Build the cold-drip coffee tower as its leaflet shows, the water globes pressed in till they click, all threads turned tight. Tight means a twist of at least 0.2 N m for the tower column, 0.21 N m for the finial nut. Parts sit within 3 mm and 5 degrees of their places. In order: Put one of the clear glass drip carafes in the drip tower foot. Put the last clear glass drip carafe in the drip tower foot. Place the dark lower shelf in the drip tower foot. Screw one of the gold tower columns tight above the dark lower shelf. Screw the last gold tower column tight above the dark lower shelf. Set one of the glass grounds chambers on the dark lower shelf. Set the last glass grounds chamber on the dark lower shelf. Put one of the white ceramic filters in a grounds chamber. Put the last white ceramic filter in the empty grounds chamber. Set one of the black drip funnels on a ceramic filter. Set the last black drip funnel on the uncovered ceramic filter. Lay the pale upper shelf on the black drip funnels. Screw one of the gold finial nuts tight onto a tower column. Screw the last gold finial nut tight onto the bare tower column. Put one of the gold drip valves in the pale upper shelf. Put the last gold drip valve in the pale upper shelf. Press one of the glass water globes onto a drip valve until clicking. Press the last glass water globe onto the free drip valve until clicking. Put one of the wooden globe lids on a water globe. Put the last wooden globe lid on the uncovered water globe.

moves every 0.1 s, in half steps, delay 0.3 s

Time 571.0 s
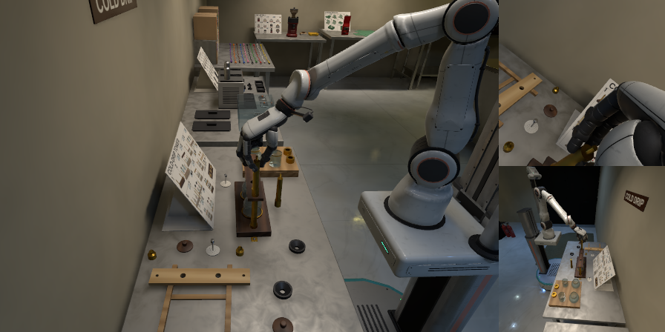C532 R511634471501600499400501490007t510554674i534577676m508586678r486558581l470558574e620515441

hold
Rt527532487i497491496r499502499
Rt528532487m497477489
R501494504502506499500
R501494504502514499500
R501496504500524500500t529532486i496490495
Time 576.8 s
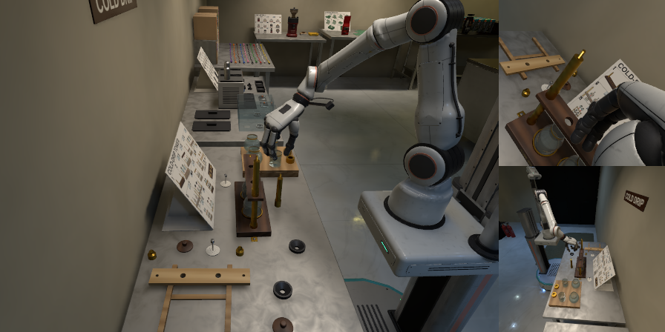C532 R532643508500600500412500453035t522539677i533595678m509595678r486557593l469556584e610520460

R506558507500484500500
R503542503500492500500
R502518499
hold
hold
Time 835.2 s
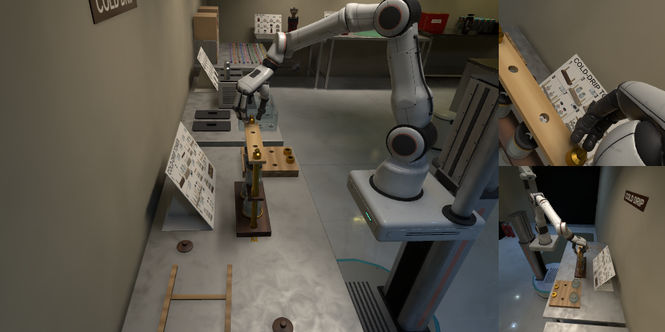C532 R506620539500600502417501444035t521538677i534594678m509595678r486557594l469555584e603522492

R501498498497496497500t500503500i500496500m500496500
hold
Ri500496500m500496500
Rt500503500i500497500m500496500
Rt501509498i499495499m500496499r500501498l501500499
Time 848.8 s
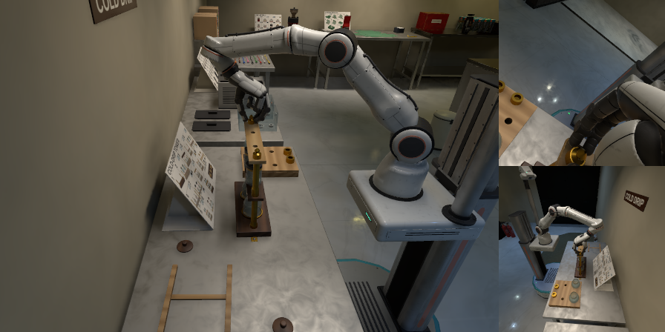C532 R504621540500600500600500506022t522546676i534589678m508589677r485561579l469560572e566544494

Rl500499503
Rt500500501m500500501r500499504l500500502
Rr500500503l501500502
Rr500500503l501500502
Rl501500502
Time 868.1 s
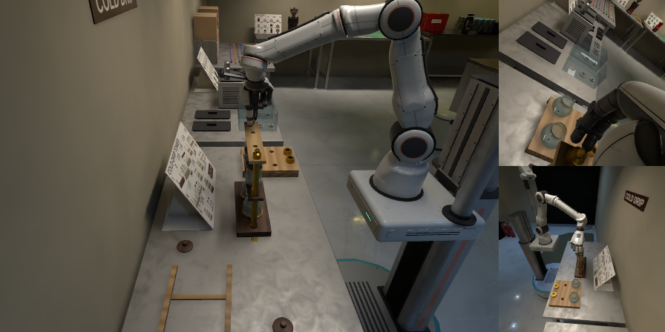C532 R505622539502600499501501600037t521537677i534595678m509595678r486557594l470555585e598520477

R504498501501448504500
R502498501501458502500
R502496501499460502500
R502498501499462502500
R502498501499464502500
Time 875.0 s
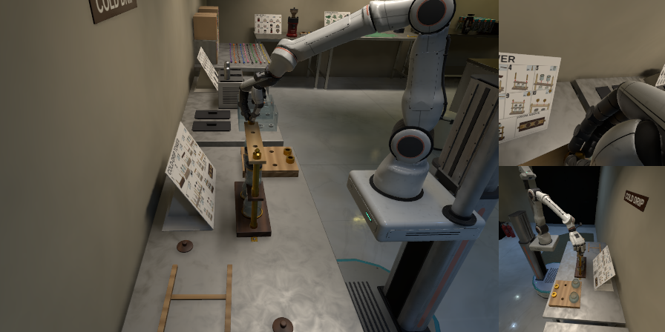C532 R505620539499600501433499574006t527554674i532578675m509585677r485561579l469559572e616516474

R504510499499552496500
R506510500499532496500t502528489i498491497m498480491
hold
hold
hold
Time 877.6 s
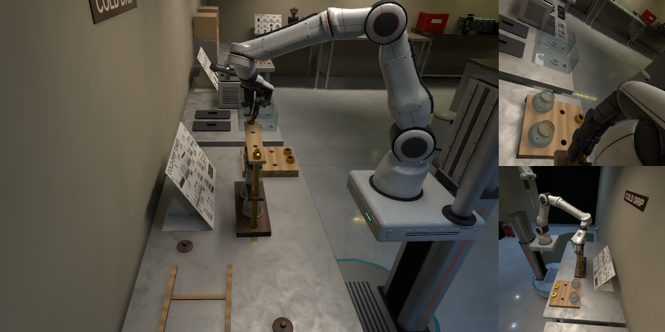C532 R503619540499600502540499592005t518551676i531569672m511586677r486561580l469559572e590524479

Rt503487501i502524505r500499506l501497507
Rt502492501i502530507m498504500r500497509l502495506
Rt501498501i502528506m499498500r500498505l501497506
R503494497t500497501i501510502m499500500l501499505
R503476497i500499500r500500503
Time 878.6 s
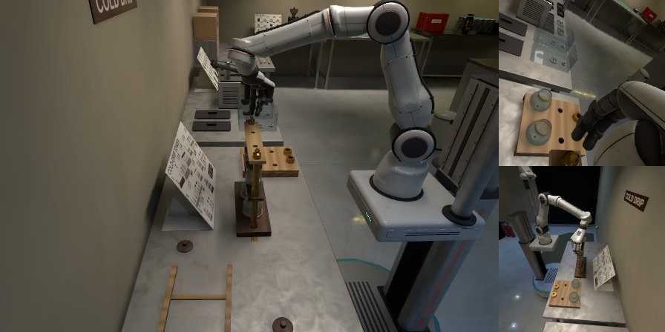C532 R504616539500600500541500591041t521536677i534599678m509598678r486558591l470555584e591523479

R519456522499492498500
R528470534499488498500r500500501
R535478544500484500500
R542492553500480500500
R546500560501476502500
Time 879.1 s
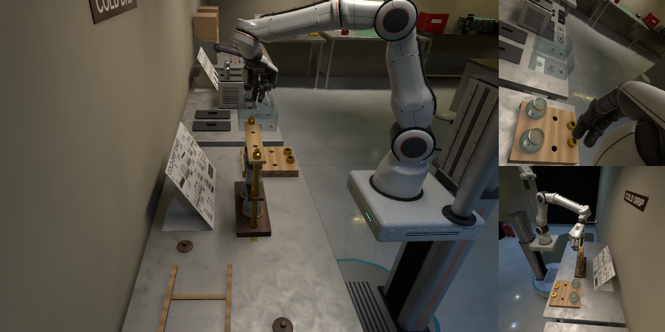C532 R507603543501600500537500593053t521529677i534604678m509604678r486557593l470555585e595521478

R548510561501472502500
R551516563502468501500
R551522563502466501500
R548526561502466501500
R548530559502466501500
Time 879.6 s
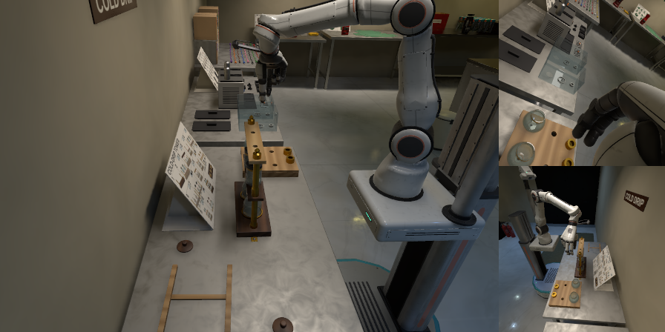C532 R518603558500600499515501599054t522529677i534604678m509605678r486557594l470555585e607518478

R548532559502466501500
R546534560502466501500
R545536558502466501500
R545544556502466501500
R542546553502466501500
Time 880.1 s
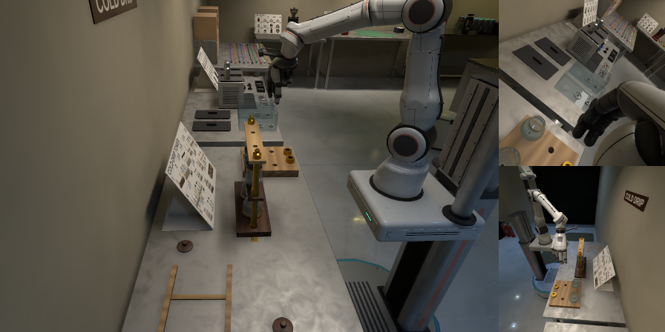C532 R531611575501600499482502598054t522529677i534604678m509605678r486557594l470555585e615516478

R536548546502468501500
R532546541502470501500
R529548538502474501500
R528548534501476502500
R525548530501476502500
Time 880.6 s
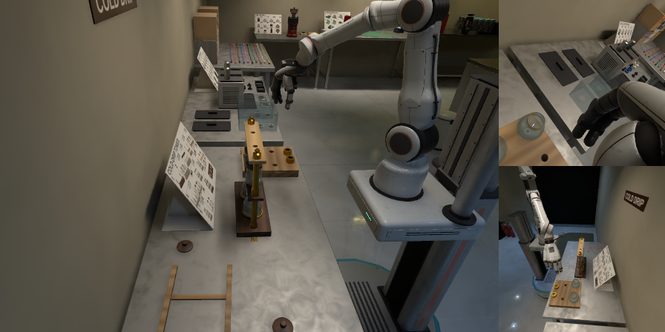C532 R541623589501600499452501588054t522529677i534604678m509605678r486557594l470555585e615517484

R523548529502474501500
R520552526501474502500
R519558524501474502500
R519564524501470502500
R517570522501468502500
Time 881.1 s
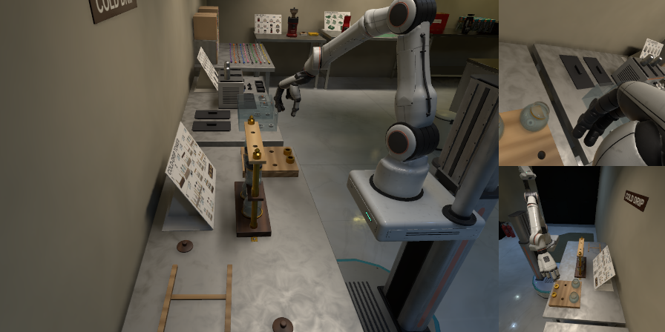C532 R547636598501600500432501573054t522529677i534604678m509605678r486557594l470555585e613520495

R514576519501468502500
R513580517501466502500
R513586515501468502500
R510590512501470502500
R508596506501476502500
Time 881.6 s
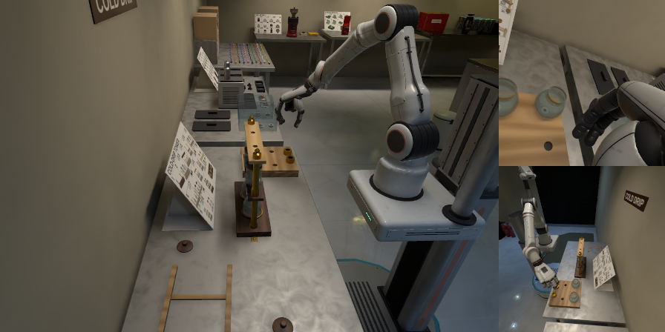C532 R552655604501600500414501550054t522529677i534604678m509605678r486557594l470555585e611528512

R505590503501482502500
R502574499500490500500
R502550499500496500500
R499526498
hold
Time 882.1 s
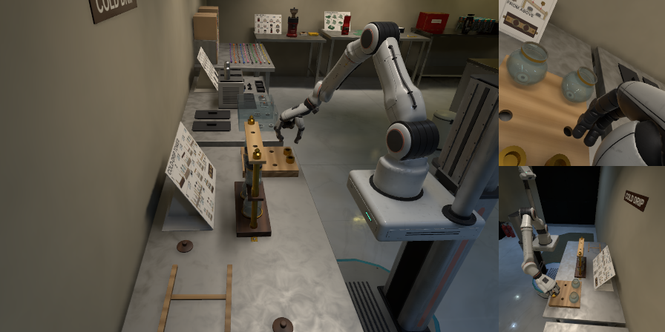C532 R554679607501600500404501529054t522529677i534604678m509605678r486557594l470555585e609542530

hold
hold
hold
hold
hold
R499500496
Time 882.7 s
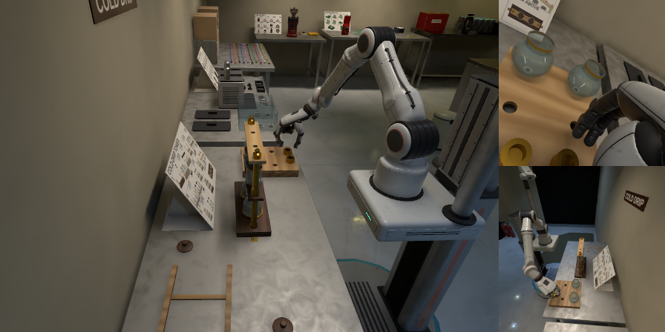C532 R554684607500600500404500528054t522529677i534604678m509605678r486557594l470555585e608546533

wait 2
R501502498
R501516498
R501532498
R502534499
R502526499
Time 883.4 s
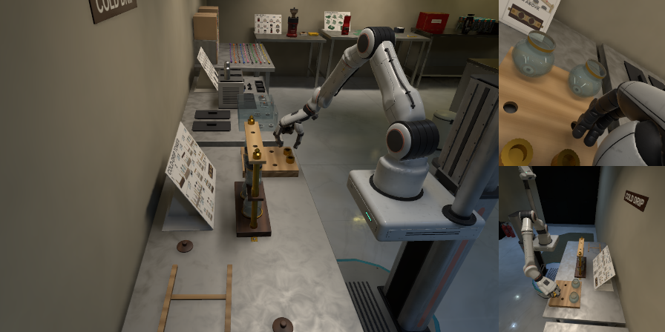C532 R554685607500600500404500528054t522529677i534604678m509605678r486557594l470555585e608546533

R499516498
R499510498
hold
hold
hold
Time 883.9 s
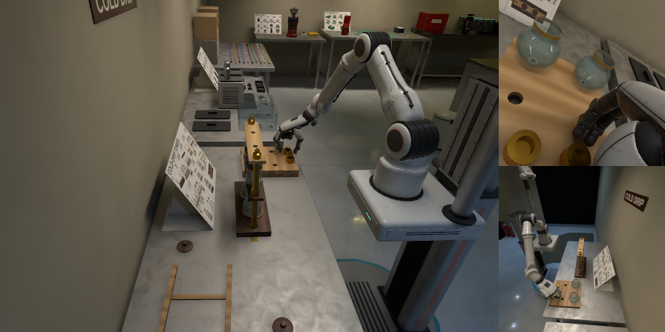C532 R554692607500600500404501528054t522529677i534604678m509605678r486557594l470555585e607551537

Rt500507500i500495500m500495500
hold
Rt500507500i500495500m500495500
Rt500505500i500495500m500495500
Rt500504500i500495500m500495500
Rt499500500i500495500m500495500
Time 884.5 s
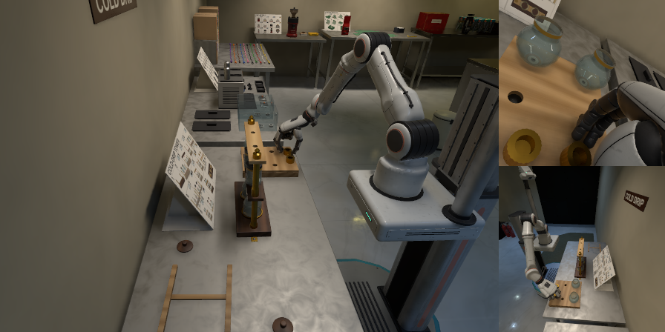C532 R554692607500600500404500528044t522535677i534600678m509600678r486557594l470555585e607551537

Ri500495500m500495500
Ri499500500m500495500
Rt501507498i499499499m500499499r500500499
Rt501515497i499497499m500497498r500500496l500501497
Rt502517497i500494499m500496498l501500496
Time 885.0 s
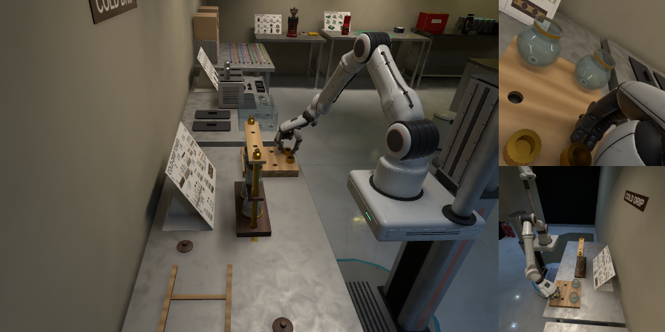C532 R554692607500600500404500528036t521536677i534594678m509594678r486557594l470555585e607551537

Rt501513497r500500496l501501496
R499490498i499493498m500494498r500500496l501501496
R499478498t501513497r500500496
R499466498t501514497i499492498m500493498r500501496l501501497
R499458498t501515496m500493497r500501496l500501497
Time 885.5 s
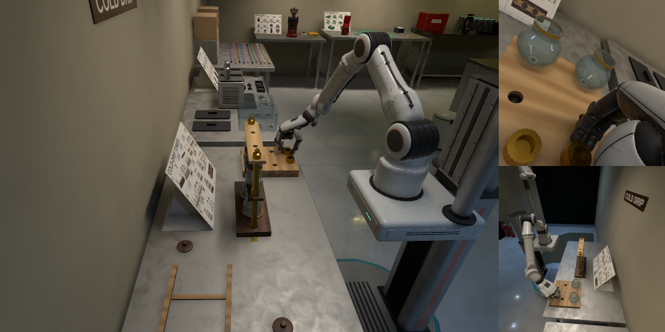C532 R554692607500600500404500528033t522540677i534594678m509594678r486557589l470556581e607551537

R499446496t501517496i499491498m500492497r500501496l500501497
R498430494500498500500r499501496l500501497
R494420487t501518495r499501497l500501497
R491418482500496500500r499501497
R486420473
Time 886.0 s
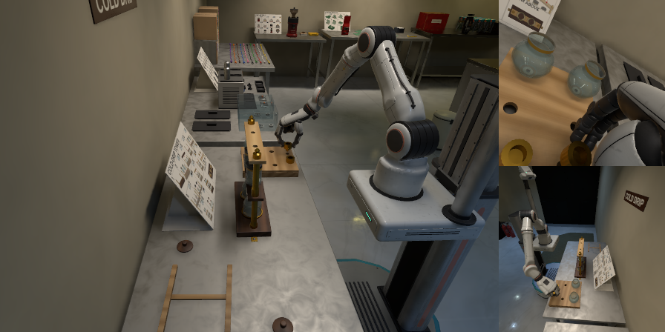C532 R554682607500600500404500528033t522540676i534594678m509594678r486558583l470558576e608546533

R482420466498494499500r500502499l500501499
R478422458498492499500
R475422453498492501500
R472422445498492501500
R468422438498492501500
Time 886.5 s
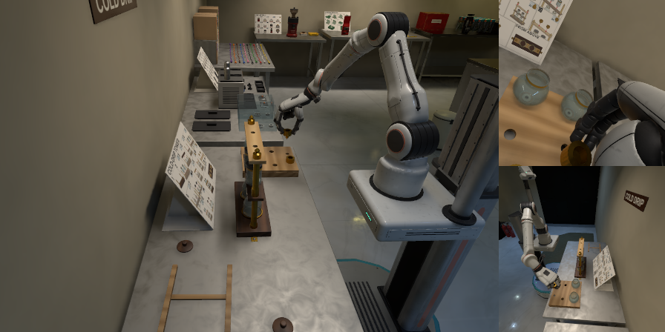C532 R550660600500600501403500524032t522540676i534594678m509594678r486560580l469559573e610534521

R465426435498490499500
R462426430498490499500
R459428426498490499500
R458430424500490500500
R458434422498490501500
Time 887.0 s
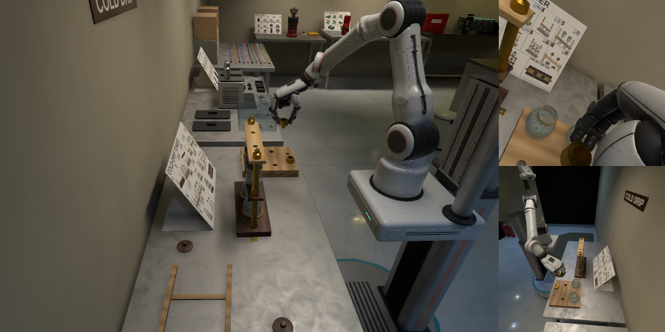C532 R542640585500600501401500517032t522540676i534594678m509594678r486560580l469560573e612524505

R459436418498490501500
R457438419498490501500
R456440417498490501500
R456442417498492501500
R454444417498492501500
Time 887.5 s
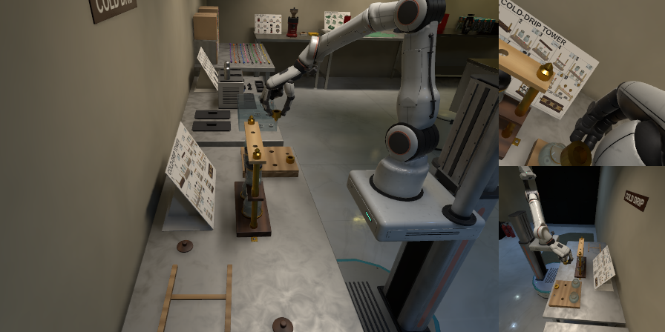C532 R531623564500600501400500508032t522540676i534594678m509594678r486560580l469560573e615518488

R454448415498490501500
R454452415498490501500
R456458417498492501500t502517496i498490497r500501499
R458466422498492501500
R465480433
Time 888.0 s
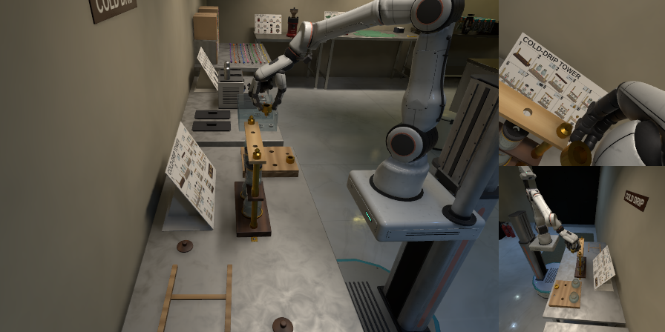C532 R519608542500600502400500500032t522540676i534594678m509594678r486560580l469560573e620515476

R469492442496496501500
R477508454
R482524466499498502500
R487534477
R494542485
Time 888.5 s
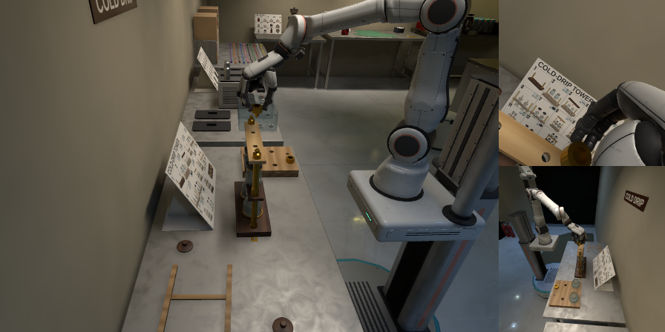C532 R509603523501600501400501494033t522540677i534594678m509594678r486561579l469560572e623515471

R498534494
R502516499
hold
hold
hold
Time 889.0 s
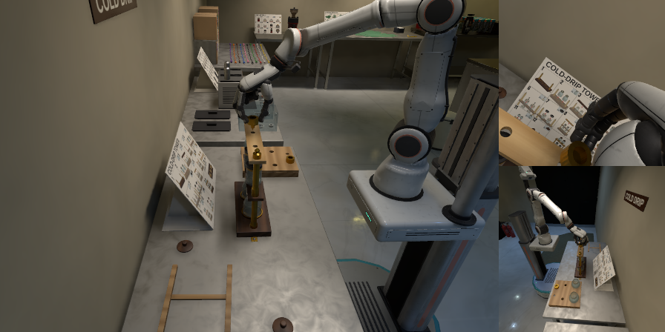C532 R506612519500600500400500494033t522540677i534594678m509594678r486561579l469560572e621515472

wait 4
R502504501
R504508501
R504510501
R502512499
R500520500
